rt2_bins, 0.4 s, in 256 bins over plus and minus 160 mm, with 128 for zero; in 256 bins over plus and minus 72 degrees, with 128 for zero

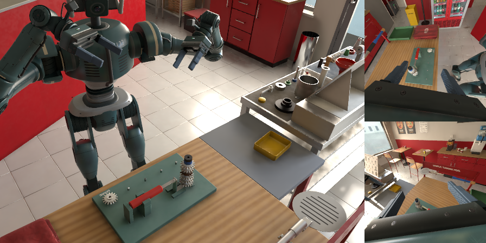R 438 -87 587, 70 62 -37, 70 -70 14, 110. L 343 225 447, 32 -72 -62, -93 -13 -33, 85. Base. Camera 1228 -327 977, -67 43 -61, 50 86 5

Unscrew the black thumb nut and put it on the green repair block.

0 128 128 128 128 128 128 0 156 116 94 145 137 82 126 128 128 128
